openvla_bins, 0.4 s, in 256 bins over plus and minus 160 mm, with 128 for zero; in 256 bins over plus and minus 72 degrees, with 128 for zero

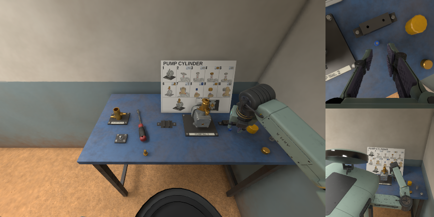R 349 87 583, 24 49 84, 91 20 -37, 30. Base. Camera 531, 0 -73 -69

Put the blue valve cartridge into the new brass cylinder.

135 131 156 102 113 145 64 128 128 128
